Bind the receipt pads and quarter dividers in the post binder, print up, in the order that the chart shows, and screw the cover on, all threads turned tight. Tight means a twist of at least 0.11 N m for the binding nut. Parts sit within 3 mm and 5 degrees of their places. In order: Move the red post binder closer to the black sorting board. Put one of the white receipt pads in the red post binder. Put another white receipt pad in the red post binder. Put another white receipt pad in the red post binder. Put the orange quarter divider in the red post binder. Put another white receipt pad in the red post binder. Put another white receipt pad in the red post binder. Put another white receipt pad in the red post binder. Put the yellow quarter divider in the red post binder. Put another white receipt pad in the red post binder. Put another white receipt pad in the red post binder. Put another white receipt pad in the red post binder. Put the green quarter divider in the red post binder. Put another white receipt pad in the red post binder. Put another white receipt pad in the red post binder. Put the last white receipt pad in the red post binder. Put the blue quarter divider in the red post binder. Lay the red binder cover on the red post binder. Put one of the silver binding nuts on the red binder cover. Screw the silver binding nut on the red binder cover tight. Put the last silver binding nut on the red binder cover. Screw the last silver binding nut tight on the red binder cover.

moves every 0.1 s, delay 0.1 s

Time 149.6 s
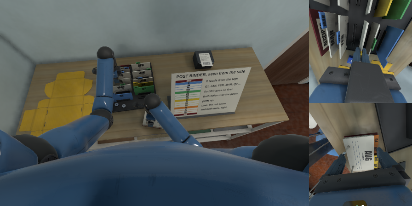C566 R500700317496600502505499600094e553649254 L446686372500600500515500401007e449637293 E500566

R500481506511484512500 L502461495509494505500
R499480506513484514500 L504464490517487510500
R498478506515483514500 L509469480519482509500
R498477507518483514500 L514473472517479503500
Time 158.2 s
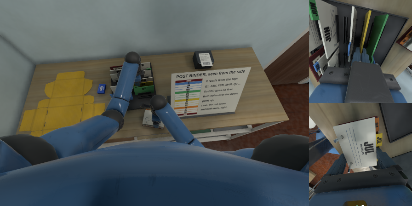C566 R509703315500600499516501599089e556649252 L478693369500600500514500401007e460637292 E500566

R500501500
hold
hold
hold
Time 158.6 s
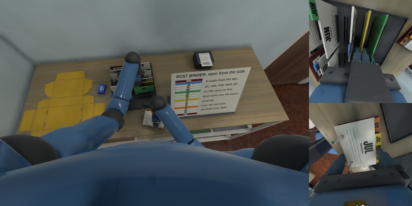C566 R509704315500600499516501599094e556649252 L478693369500600500514500401007e460637292 E500566

R500499500 L500499500
R500495500 L500495500
R500490499500499501500 L500490500
R499485495498497504500 L500482500
R499482491496494506500 L500474500
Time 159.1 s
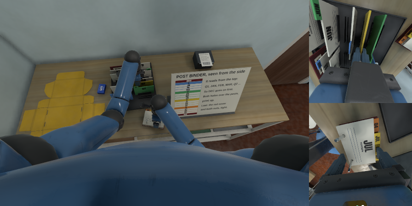C566 R509701315499600499515502599094e556649251 L478690369500600500514500401007e461637291 E500566

R499480491498488509500 L500465500
R499480493501482512500 L500460499502499500500
R498479496505477514500 L501462497511495498500
R498478498509473515500 L502467492520491494500
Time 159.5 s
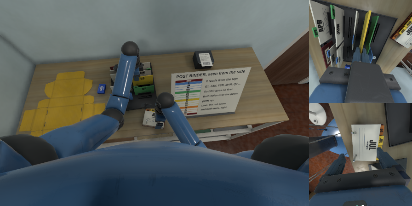C566 R508693311484599496492503600094e559649248 L478674369501600504516504401007e461637292 E500566

R496478499513472516500 L502471485524487490500
R494478501517472517500 L502475478523482486500
R493477503520474518500 L502481469516476481500
R492476505522475519500 L503488461506473476500
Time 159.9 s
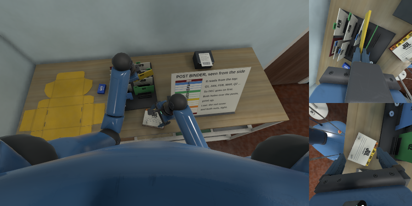C566 R506683312460591505454475585094e563649240 L479662362512592538541530414007e457645274 E500566

R490476506525477519500 L504498454495474473500
R489477506527479518500 L504506449487477472500
R488477507529480516500 L504511446481480472500
R487479507530480513500 L505514445477483473500
